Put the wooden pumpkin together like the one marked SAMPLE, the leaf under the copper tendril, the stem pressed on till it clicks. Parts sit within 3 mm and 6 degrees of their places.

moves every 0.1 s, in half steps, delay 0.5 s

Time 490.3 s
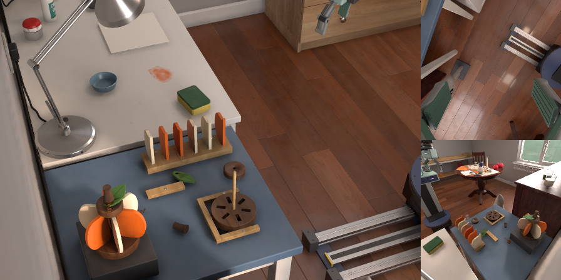C542 R573722599489599509564500577096e600675605

hold
B503500500
B510500500
B521500500
B531500500
B541500500
B550500500
B557500500
B563500500
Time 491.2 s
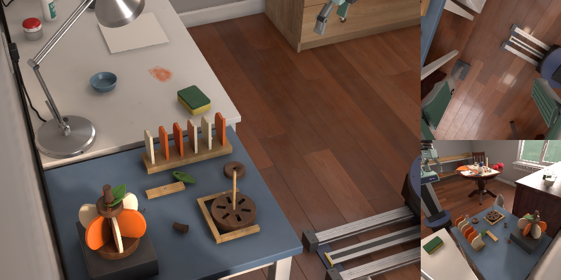C542 R571722598489599509564500577096e599675605

B567500500
B570500500
B571500499
B571500499
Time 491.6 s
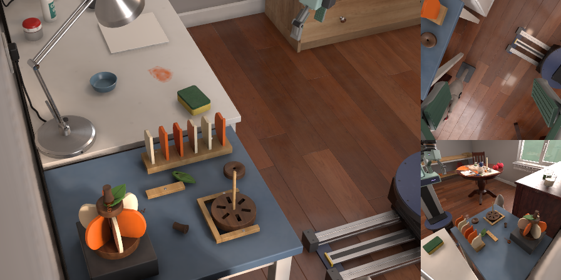C542 R554722592489599509564500577096e584675599

B569500500
B565500500
B560500500
B553500500
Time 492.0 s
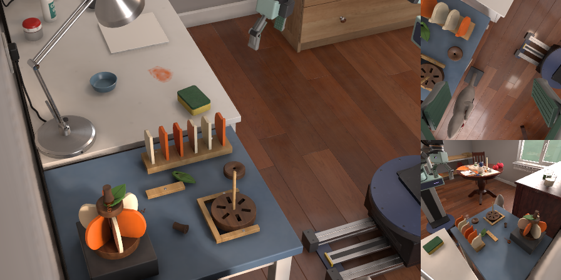C542 R528722583489599509564500577096e558675590

B545500500
B535500500
B526500500
B516500500
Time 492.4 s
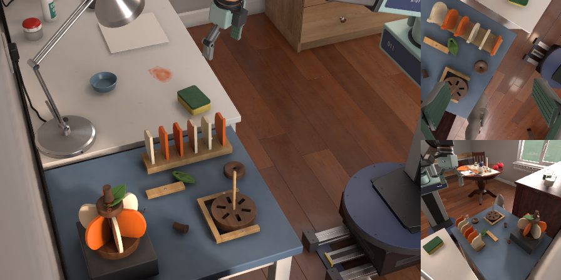C542 R501722573489599509564500577096e531675581

hold
hold
hold
hold
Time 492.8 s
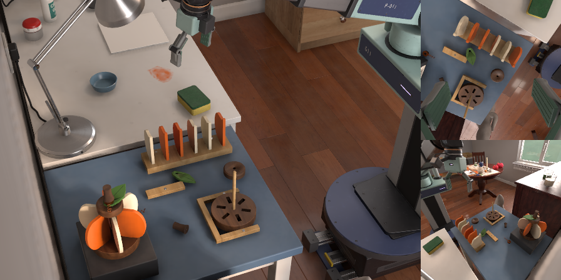C542 R484722567489599509564500577096e512675574

hold
hold
R504514502501504502500
R507532507503510505500
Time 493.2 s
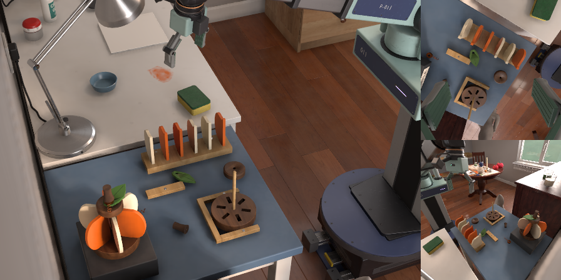C542 R482722567489599509564500577096e509675573

R516564513509520509500
R524594517514530512460
R529616521518536515460
R533626523520540518460
R533630526521542517460
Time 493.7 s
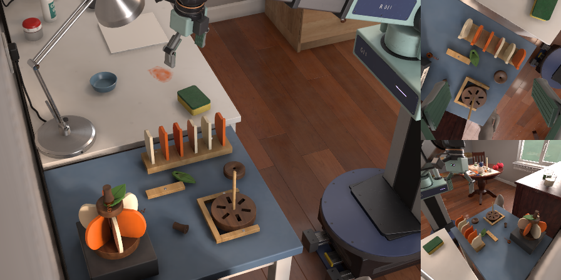C542 R482722567489599509564500577096e509675573

R534630525523542516460
R534628525522542514475
R533622523522540511500
R528600519519532509500
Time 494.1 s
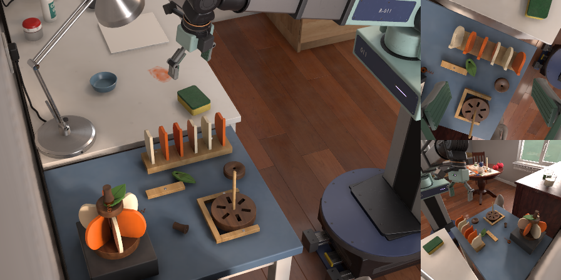C542 R486737569485597518576500566082e516692571

R519574513513524505500
R511542509
hold
hold
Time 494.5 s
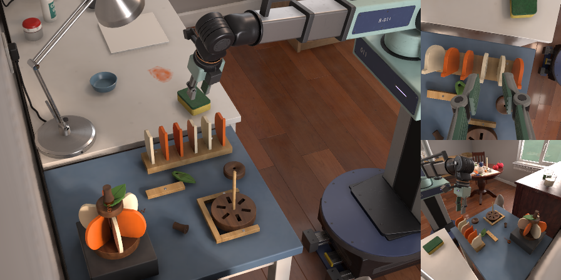C542 R490756573482593532587500549025e521708568

hold
R500502500500500500500
hold
R500506503
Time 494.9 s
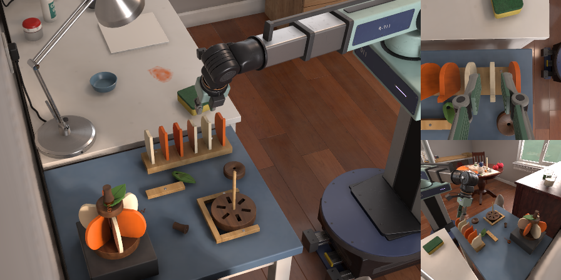C542 R494769576484589542594500535026e524721566

R497516507
R495530513
R492546520
R490552524
R492548523
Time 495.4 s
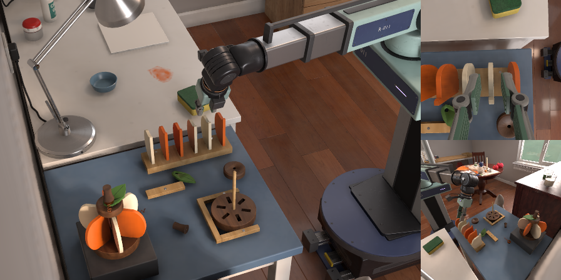C542 R494770576485589543594500534026e524722566

R495536518
R497520509
hold
hold
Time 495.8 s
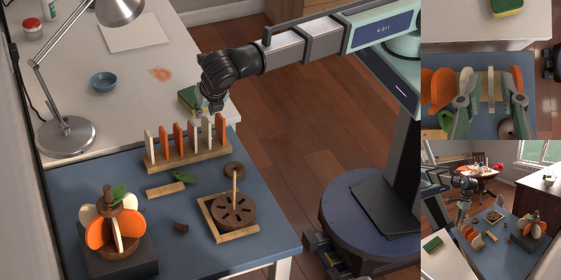C542 R493775578485589543594500534026e523725567

hold
R500500500500500500474
hold
hold
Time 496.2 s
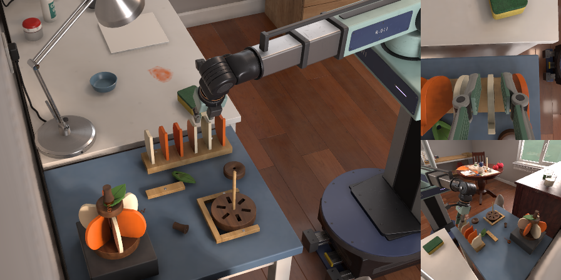C542 R492781581485589543594500534026e522731570

hold
hold
hold
hold
hold
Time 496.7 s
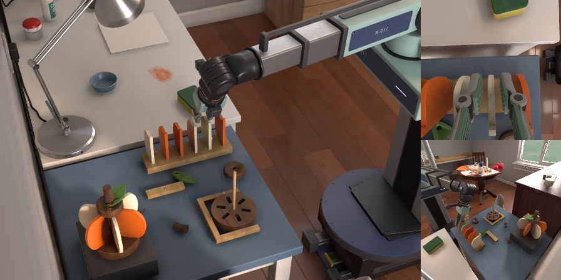C542 R492781581485589543594500534014e522731570

R500484500
R500468500
R502454496500498500500
R505454489500494500500
R509466467500484500500
R514482444500474500500
R519492419500462500500
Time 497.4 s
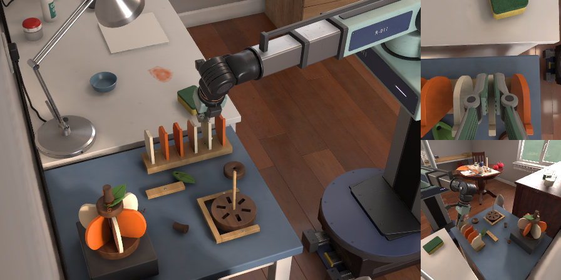C542 R492781581485589543594500534007e522731570

R517498403500456500500
R515500392500450500500
R511500387500448500500
R506500386500446500500
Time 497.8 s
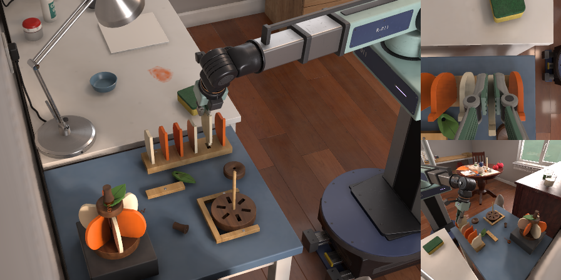C542 R493774578483589542592500538007e525725567

R503500386498446501500
R498500385498446501500
R495500384498448501500
R493500385500448500500
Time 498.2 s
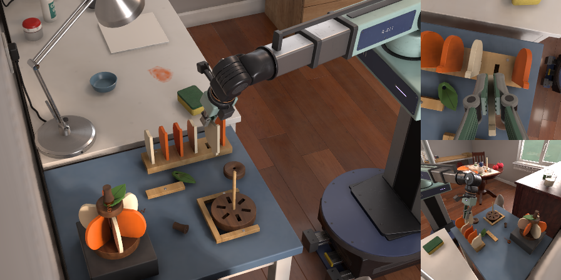C542 R496773565475589538583500556007e530724559

R493502385500448500500
R494506390500448500500
R495510399499450498500
R496514420499458498500
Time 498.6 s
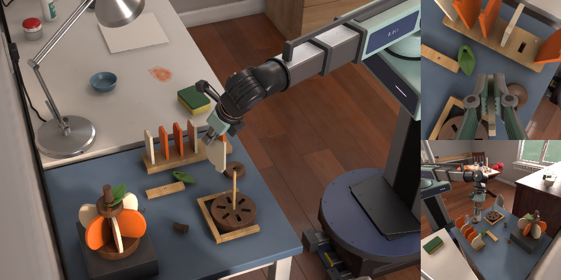C542 R496773545463589527560500580007e536724545

R498516445500468500500
R500512468
hold
hold
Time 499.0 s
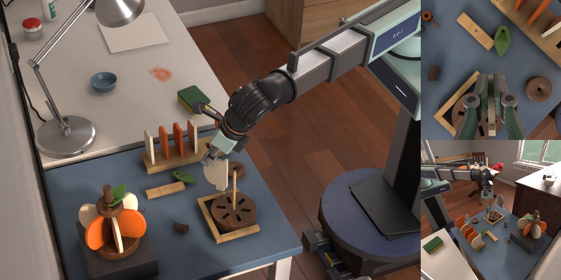C542 R495773527457589516535500594007e537725535

hold
hold
R500504503
R500506503497502500500
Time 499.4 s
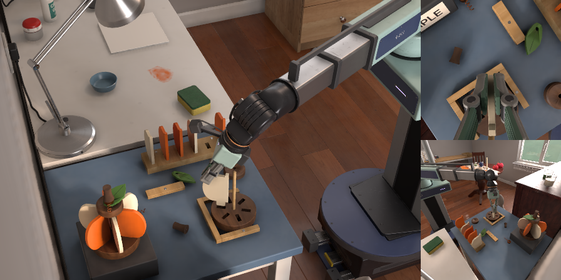C542 R495776518455589509519499598007e537726531

R500510503
R498512501
R500516500
R500518500
R500520500
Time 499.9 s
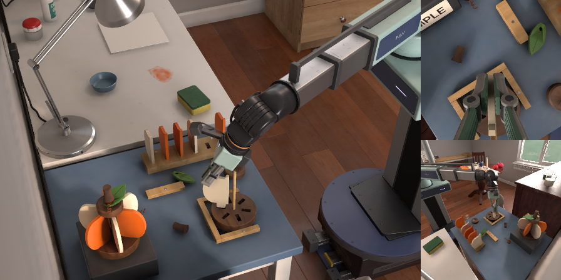C542 R495776518455589509518500598007e538727531

R500518500
R500514500
hold
hold
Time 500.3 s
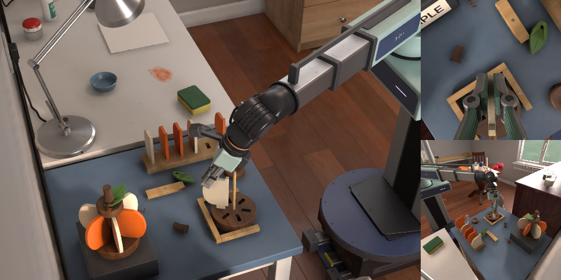C542 R495778518455589508519501598007e537728532

R500504500502500499519
hold
hold
hold
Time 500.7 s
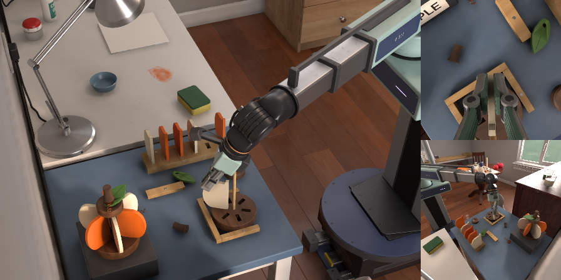C542 R495781518455589508519501598007e537731532

hold
hold
hold
hold
hold
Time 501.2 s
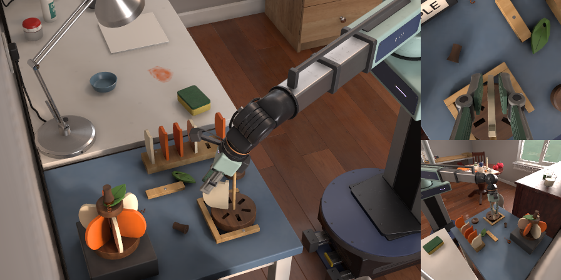C542 R495781518456589509519500598026e537731532

hold
R496492501499504498500
R489484505497510492500
R478472513496520483500
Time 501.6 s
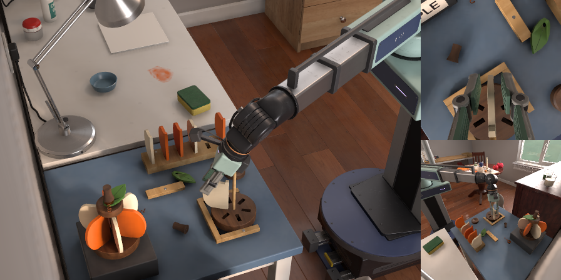C542 R495781518456589509519500598026e537731532

R470462523493528476500
R466458536491534472500
R466460548488536469500
R467466562487538468500
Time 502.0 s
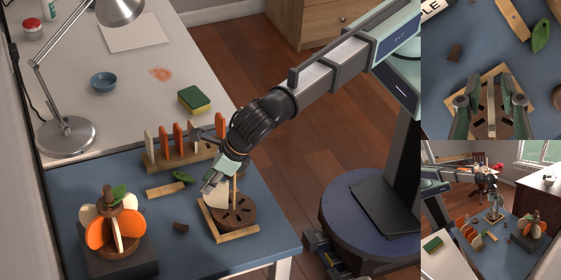C542 R495781518456589509519500598026e537731532

R467472572485538469500
R468478583484538470500
R471484591482538471500
R473490597481540472500
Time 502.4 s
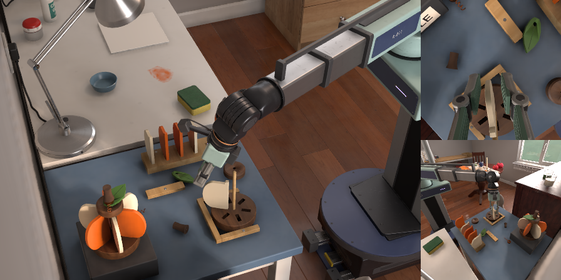C542 R490775522469594511534501594026e524722534

R473494602479540473500
R476500602477538474500
R477502599476538476500
R476506595474538477500
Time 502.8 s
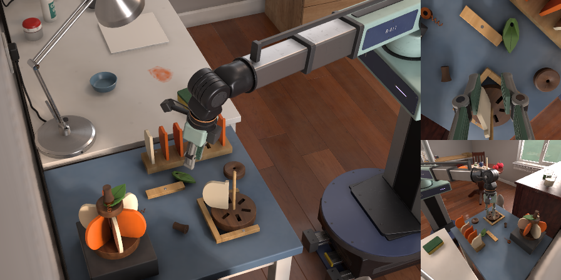C542 R486771532485599508551500586026e514718542

R477508589474538477500
R476512585473538479500
R477514579472538481500
R477516572471538483500
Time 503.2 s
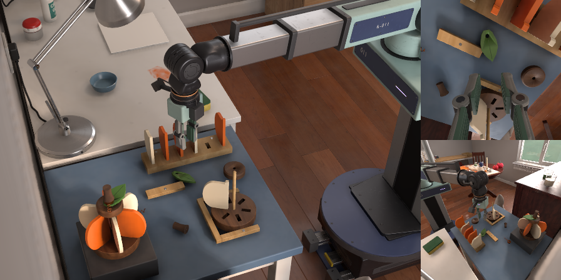C542 R481770549503600497570501571026e500716566

R479516564472538485500
R482516551478530489500
R486512536483522493500
R493508522489514495500
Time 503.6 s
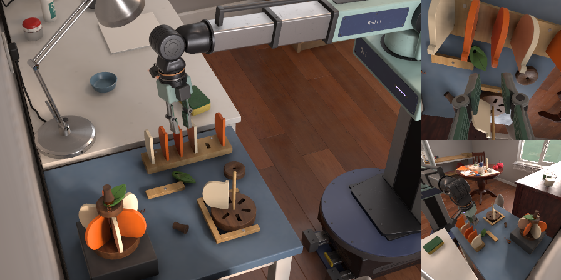C542 R477771562512598483582500557026e494718581

R497504509
hold
hold
hold
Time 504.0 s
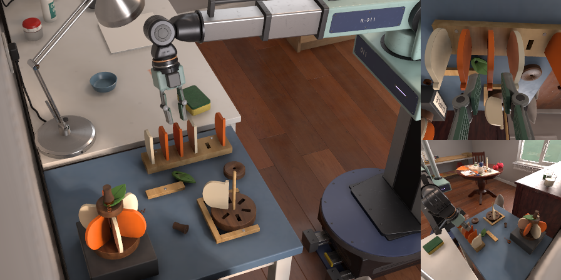C542 R474773572515593465592500540026e489723599

R501510494
R503522491
R506540481
R508552477
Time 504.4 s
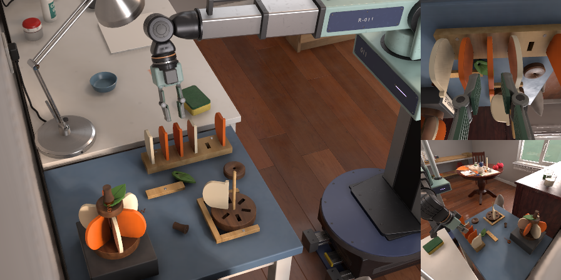C542 R473774575515591460594500534026e489725604

R508552477
R508544480
R505528487
hold
hold
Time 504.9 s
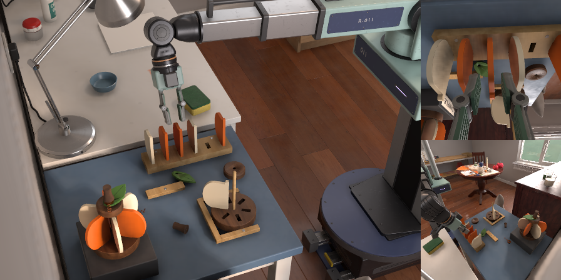C542 R473777574515591460594500534026e489727603

R500502500
R500502500500500500474
hold
R500500500
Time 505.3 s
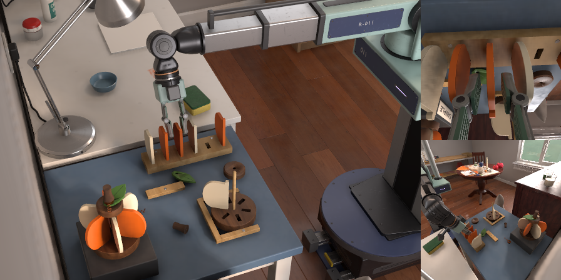C542 R475785570515591460594500534026e490734600

hold
hold
hold
hold
hold
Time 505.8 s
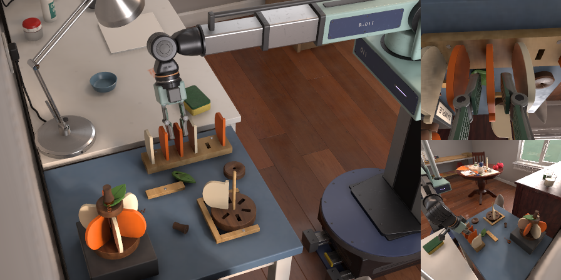C542 R475785570515591460594500534018e490734600

R500484500
R500470500
R500456497
R504452492
R515464472
R526478450
R543488421
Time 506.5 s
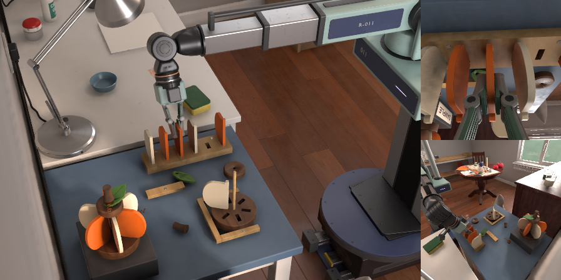C542 R475785570515591460594500534007e490734600

R558494401
R570496388
R578498385
R582502387497500500500
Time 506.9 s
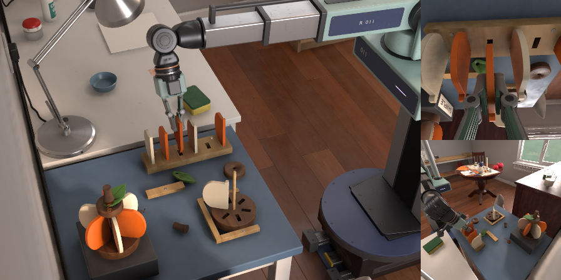C542 R475778569515591460594500534007e491728599

R586506389
R588512395
R583516403
R567516421500502500500
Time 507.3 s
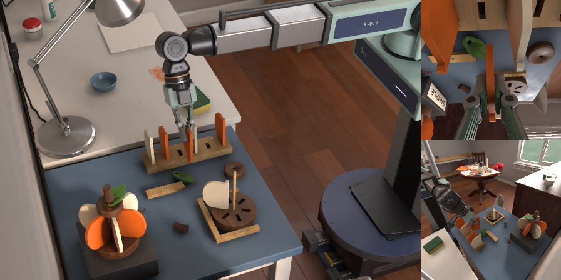C542 R483777555515591461594500534007e498726587

R549514444
R529508468
R513504484500500500500
R504502495
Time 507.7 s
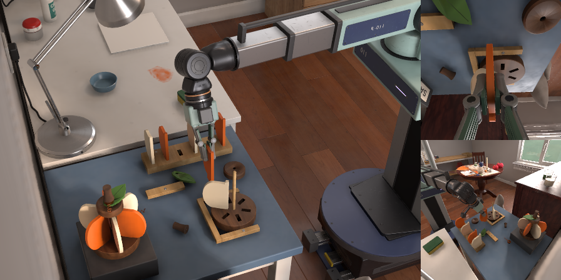C542 R498778536515590460594500534007e513728569

hold
hold
hold
R500502500500498500500
